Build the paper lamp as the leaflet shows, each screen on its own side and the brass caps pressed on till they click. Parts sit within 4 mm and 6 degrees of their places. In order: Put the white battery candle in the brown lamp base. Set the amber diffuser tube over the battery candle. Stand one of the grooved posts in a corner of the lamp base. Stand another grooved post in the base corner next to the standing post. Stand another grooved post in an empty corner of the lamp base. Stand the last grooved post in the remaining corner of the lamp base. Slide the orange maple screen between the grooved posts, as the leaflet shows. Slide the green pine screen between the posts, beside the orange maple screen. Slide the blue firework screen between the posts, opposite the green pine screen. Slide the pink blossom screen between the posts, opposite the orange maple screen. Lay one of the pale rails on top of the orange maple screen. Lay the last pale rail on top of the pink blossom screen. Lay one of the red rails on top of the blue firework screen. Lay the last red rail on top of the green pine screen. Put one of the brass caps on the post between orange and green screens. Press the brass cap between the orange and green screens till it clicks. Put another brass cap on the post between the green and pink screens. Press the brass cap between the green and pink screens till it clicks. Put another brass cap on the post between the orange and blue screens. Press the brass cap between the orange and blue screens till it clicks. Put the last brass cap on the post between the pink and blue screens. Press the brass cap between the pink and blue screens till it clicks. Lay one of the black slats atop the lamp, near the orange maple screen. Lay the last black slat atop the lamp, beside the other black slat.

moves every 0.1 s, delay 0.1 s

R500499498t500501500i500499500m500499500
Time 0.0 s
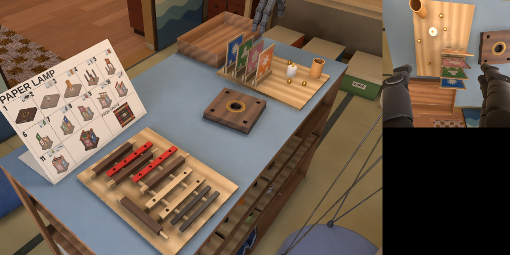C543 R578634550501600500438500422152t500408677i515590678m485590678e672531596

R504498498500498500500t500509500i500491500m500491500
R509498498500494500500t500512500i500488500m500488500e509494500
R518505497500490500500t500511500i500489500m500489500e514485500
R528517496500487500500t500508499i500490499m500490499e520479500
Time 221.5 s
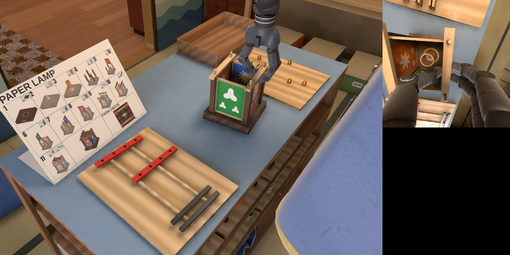C543 R557650478504600498587496451016t500481676i515519677m485519678e649514488

Rt500497500i500503500m500503500
hold
hold
Rt500498500i500501500m500501500
R499492499t500497500m500501500
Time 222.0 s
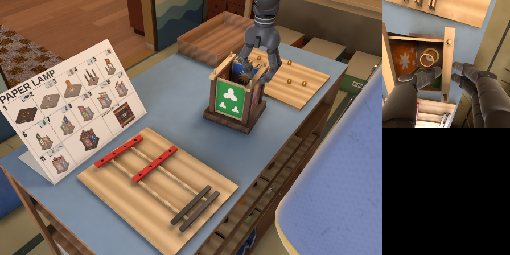C543 R557650478504600498587496451022t500478676i515522678m485522678e649514488

R499481499i500501500m500501500e501489498
R497468497m500501500
R492458493
R482458487500501500500t500499500i500501500m500501500
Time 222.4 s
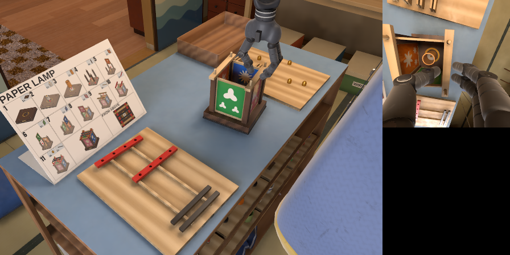C543 R557643478504600499587496451026t500475676i515523678m485523678e650510487

R470469476500502499500
R460483469500503499500e459491506
R455496466500503500500e450497505
R455506465e449503504
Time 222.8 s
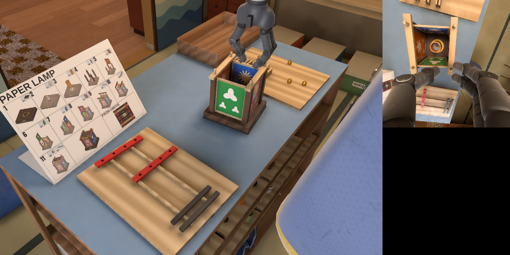C543 R543630468504600499585496448027t500474676i515524678m485524678e634502489

R457512464500502501500
R458514465500503501500
R458518466500503501500
R459520467500502501500e449517497
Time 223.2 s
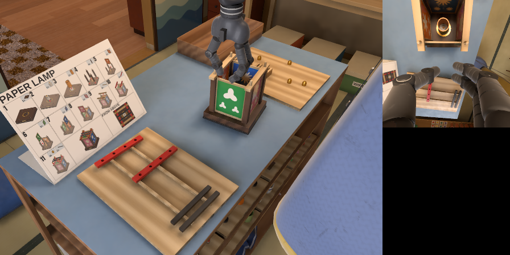C543 R527635456503600499583497445027t500474676i515524678m485524678e617506489

R459521467500502501500e450518495
R459522467500502501500e451521493
R460524467500502501500e454523492
R461525468501502501500e453525489
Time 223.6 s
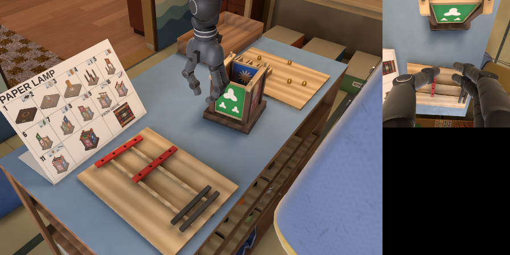C543 R509645443503600499582497442027t500474676i515524678m485524678e594513487

R461526468501502501500e455526488
R461527469500502501500
R462528469500502502500
R463529470501502502500e458526481
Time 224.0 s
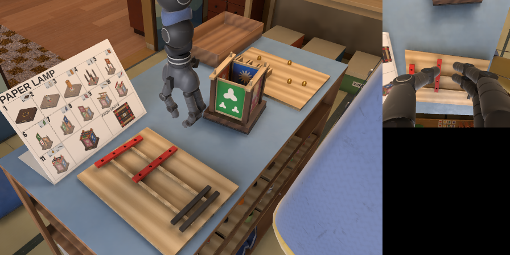C543 R493656430503600499580497440027t500474676i515524678m485524678e572524481

R464530470501502501500e459526479
R465530471500502501500e462528478
R467530473500503501500e466528478
R474527479
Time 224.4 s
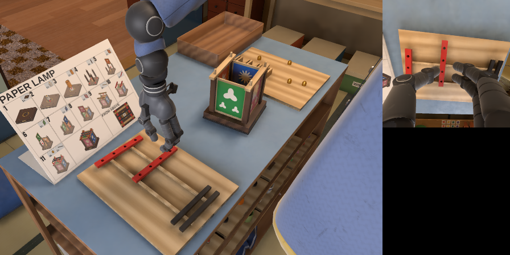C543 R477669418502600500578498438027t500474676i515524678m485524678e554535472

R482521485501501502500
R491513491501501502500
R497505496
hold
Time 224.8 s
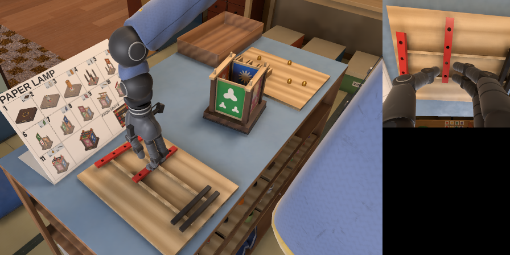C543 R469679411501600500576499435027t500474676i515524678m485524678e546543466

R500499499500500500500
hold
hold
R500507498
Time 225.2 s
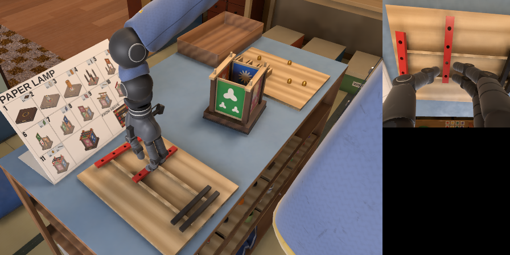C543 R468679411501600500576500435027t500474676i515524678m485524678e546543466

R500515498
R501517498
R501515499500500501500
R500513499
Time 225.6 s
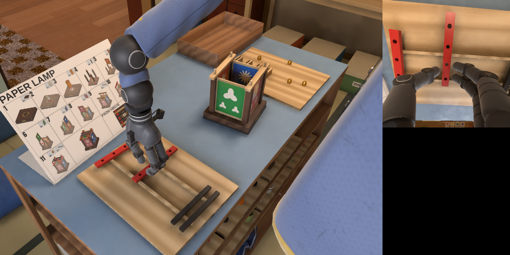C543 R468685411501600500576499435027t500474676i515524678m485524678e545547465

R500511499
R500506498
hold
hold
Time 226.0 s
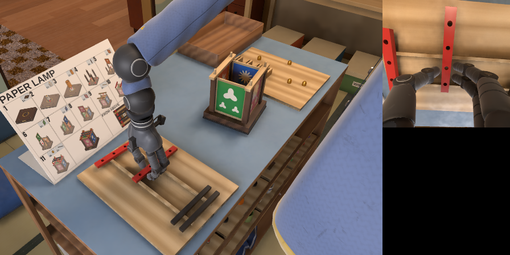C543 R469690411500600500576500435027t500474676i515524678m485524678e546550464

Rt500504500i500497500m500496500
Ri500496500
Rt500504500m500496500
Rt500504500i500496500m500495500
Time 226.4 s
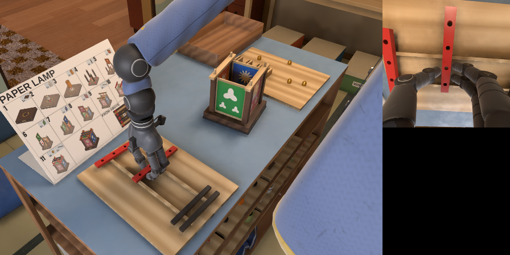C543 R469689411500600500576500435021t500477676i515522678m485521678e546550464

Rt500504500i500496500
Rt500501500i500496500m500495500
Rt500505498i500497499m500496499
Rt500516493i500488495m500488495
Rt500528487i500481492m500480491
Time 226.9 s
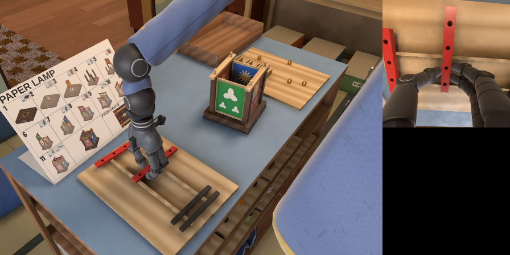C543 R469689411500600500576500435017t500479677i515519678m485518678e546550464

Rt500530484i500478490m500477489
R499498499t500529485i500478490
R499490499i500477490
R500481499t500528486m500476490
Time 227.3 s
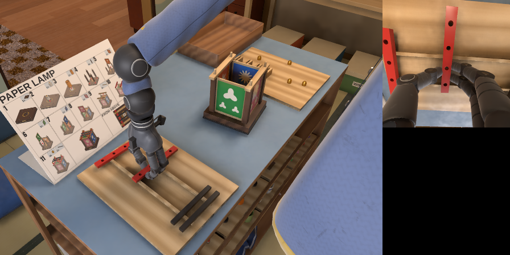C543 R469689411500600500576500435013t500482675i515518677m485517678e546550464

R500478499
R501481498
R500488499
hold
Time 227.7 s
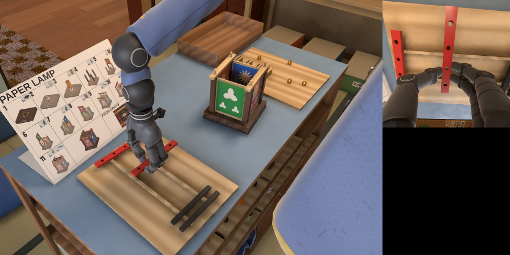C543 R469682411500600500576500435013t500482675i515518677m485517678e547545466

hold
hold
hold
R503492502500504500500e503495503
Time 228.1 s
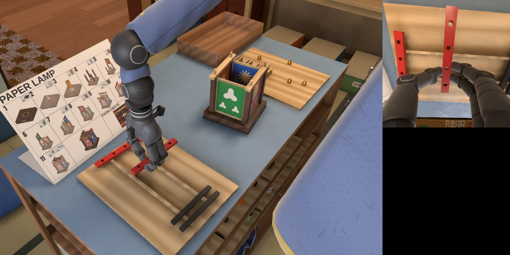C543 R468681411500600500576500435013t500482675i515518677m485517678e547545466

R507484508500508500500
R515476517500511500500
R521472525499513500500
R526469531499514500500
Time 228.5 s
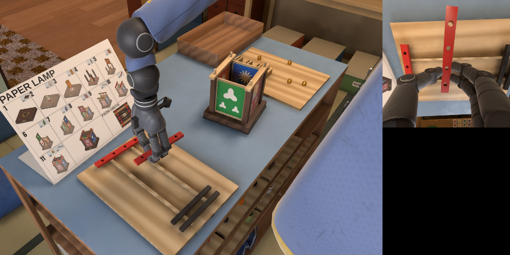C543 R473674416499600500568500426013t500482675i515518677m485517678e551541470

R528469532499515499500
R527469533500515499500e539478520
R527470534500514499500
R528471534500513499500
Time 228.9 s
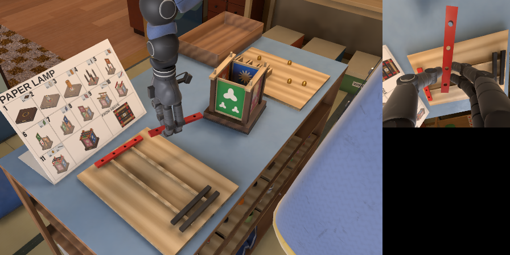C543 R485661431499600499550500414013t500482675i515518677m485517678e568533479

R529471535499513500500
R529472536499513500500
R530473536499513499500e544482512
R530474535500514499500
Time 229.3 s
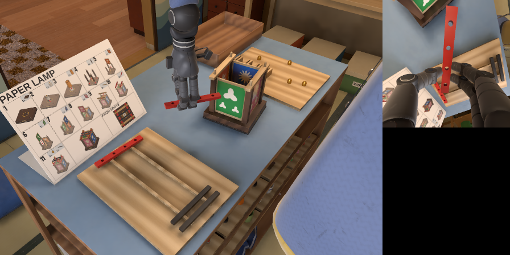C543 R497649446498600498533499405013t500482675i515518677m485517678e588525486

R529474535500514499500
R530476535499514499500
R530476537500513499500e541477504
R531478537500513499500e536469501
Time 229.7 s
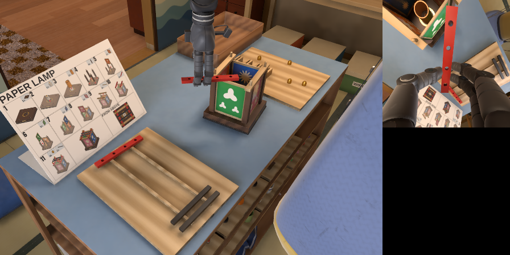C543 R510639462498600497513498401013t500482675i515518677m485517678e607519490

R530478537500514499500e537475500
R531479537499515500500e540488499
R532482538499515500500e541495499
R533485539499515499500e538496498
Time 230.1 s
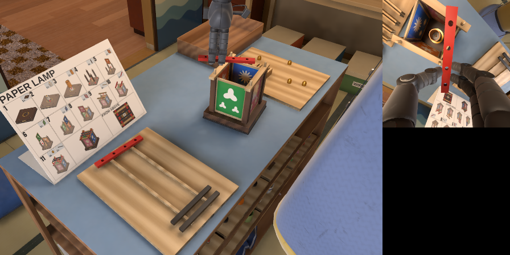C543 R523631478498600497491497400013t500482675i515518677m485517678e624509490

R533488539500516499500
R533495540500517499500
R531502538499517499500
R527516531499516499500
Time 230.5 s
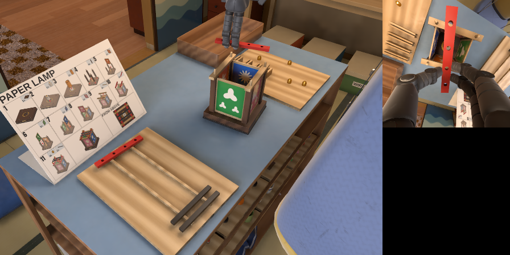C543 R538627496497600496468495405013t500482675i515518677m485517678e640508489

R520525523500514499500e512516500
R511526513501509500500e505512500
R504520505501505500500t500527487m500476489e501512501
R501511499e500509501
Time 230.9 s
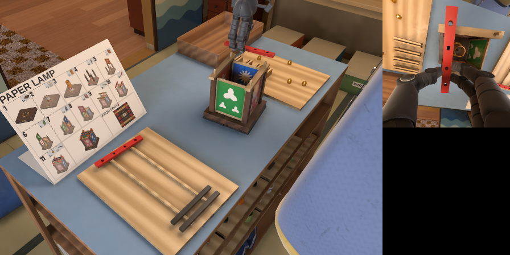C543 R545638505497600495452495412013t500482675i515518677m485517678e647513488

hold
hold
hold
hold
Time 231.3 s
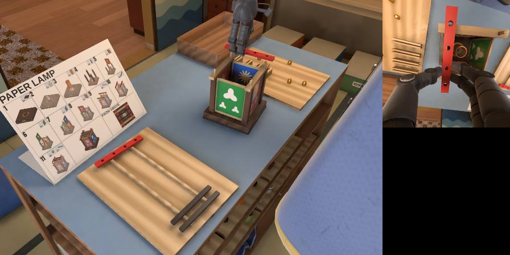C543 R545640505497600496451495413013t500482675i515518677m485517678e647515488

hold
R499503499
R499507499501500500500
R499507499
R500506499
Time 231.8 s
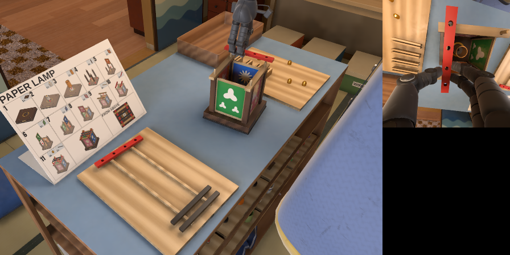C543 R545642505497600497451496413013t500482675i515518677m485517678e646516489

R500507499
R500508498
R500508498
R500508498
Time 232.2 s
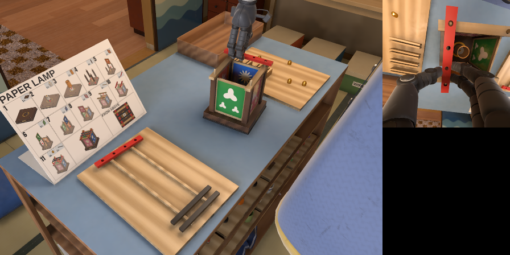C543 R545645505498600497451496413013t500482675i515518677m485517678e646518489

R499505498
hold
hold
hold
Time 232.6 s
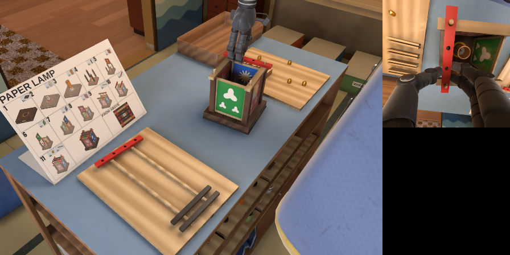C543 R545647505497600497451496413013t500482675i515518677m485517678e645519489

Rt500514494i500488495m500487495
Rt500499500i500499500m500499500
Rt500499500i500501500m500501500
Rt500498500i500503500m500503500
Rt500497500i500504500m500504500
hold
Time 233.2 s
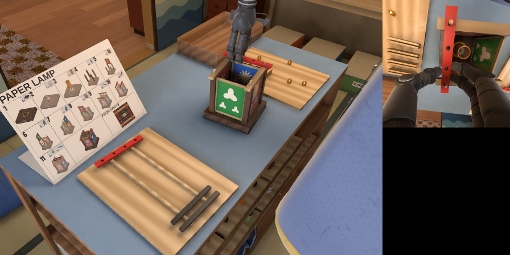C543 R545648505497600497451496413018t500479676i515520678m485519678e645519489

Rm500503500
Rt500500499m500501500
R500491499t500501500
R501480499
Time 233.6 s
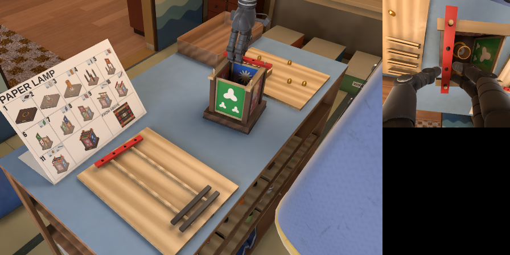C543 R545648505497600497451496413023t500477675i515523678m485522678e645519489

R497468497500498500500t500500501m500501500e502484499
R492458493500494500500t500498500i500501500m500502500e497478499
R481458485501489499500t500498500
R467469475501485499500t500498500
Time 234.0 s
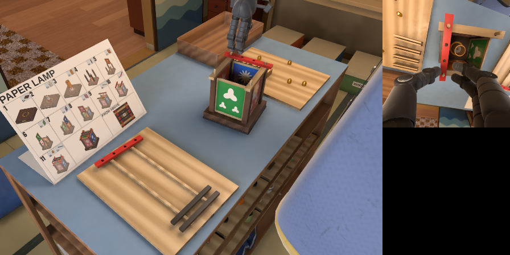C543 R543634504497600497457496410024t500476676i515523678m485523678e646513488

R457484468501484499500
R453496465500484500500e455496503
R454505464500484500500
R456510465501484500500
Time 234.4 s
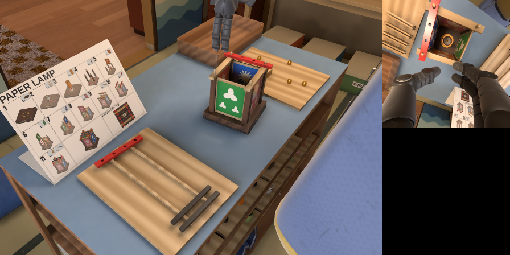C543 R525629491498600498479497402026t500475676i515524678m485524678e631508490

R456513465501485500500
R457516466500486500500e453509499
R457518466500486501500e451510496
R457519466501486501500i500501500e451511494
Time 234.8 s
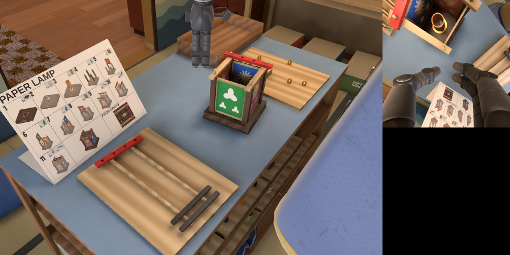C543 R507635477499600498500498400026t500475676i515524678m485524678e610510489

R457522465501487501500
R458521467501487501500
R458522468501487500500
R459523467500486500500e451517486
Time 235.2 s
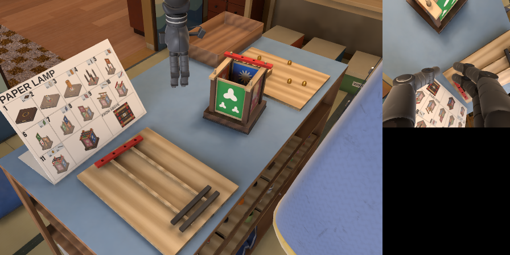C543 R489645464500600499521499402027t500475676i515524678m485524678e588515486

R459524467500486501500e453517484
R460525468501487501500
R460526468501487501500
R460527468501487501500e453518477
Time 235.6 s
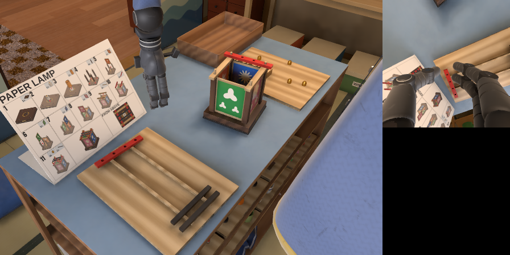C543 R471656450500600499540499408027t500475676i515524678m485524678e567522479

R461528469501487501500
R461528470501486501500
R463529471501486500500
R466529473501486500500
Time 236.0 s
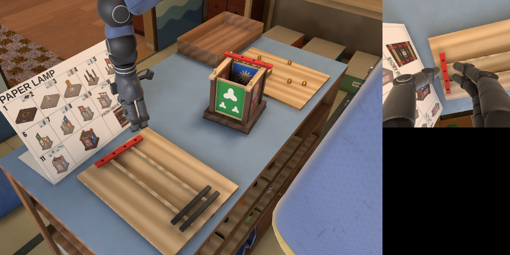C543 R454669438500600499557499418027t500475676i515524678m485524678e547530468

R473525477501487501500
R482519485501490501500
R491511493501494501500
R497504497
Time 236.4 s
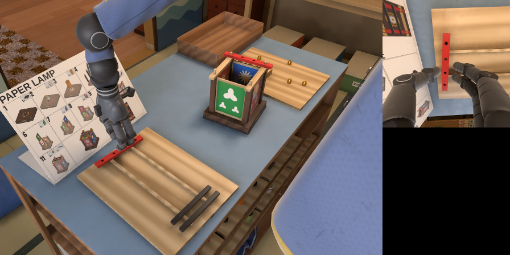C543 R444679430501600500570499429027t500475676i515524678m485524678e534537458

R500500499500499501500
R500499499
hold
hold
hold
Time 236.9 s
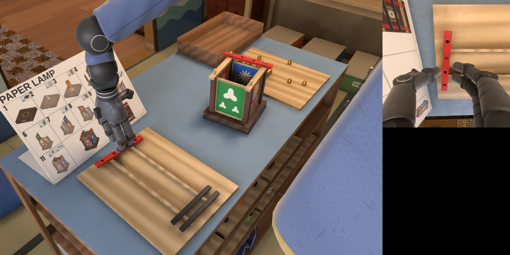C543 R443679430500600500572500430027t500475676i515524678m485524678e533538457

hold
hold
R501499500
hold
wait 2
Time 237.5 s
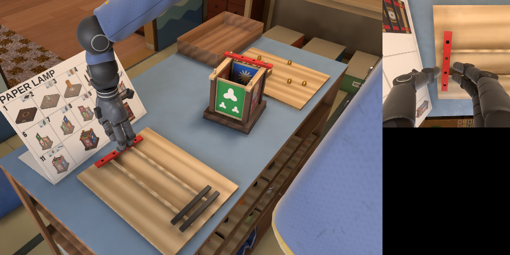C543 R444679431500600500571500430027t500475676i515524678m485524678e533538457

R500506499
R500514500
R500517500e495511494
R501515500
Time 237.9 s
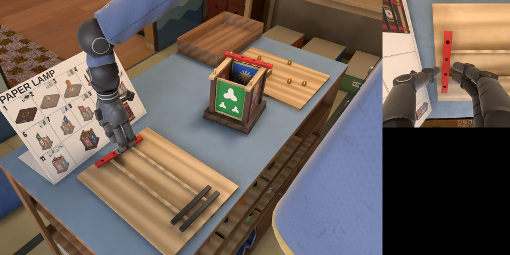C543 R443682431500600500572500430027t500475676i515524678m485524678e533540457

R500513499
R500511498
R500506498
hold
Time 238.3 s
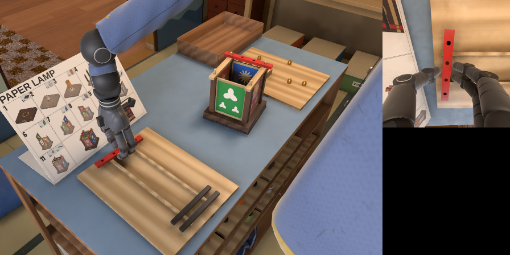C543 R444689431500600500571500430027t500475676i515524678m485524678e532543455

hold
Rt500503500i500497500m500496500
Ri500496500m500495500
Rt500503500
Rt500503500i500496500m500495500
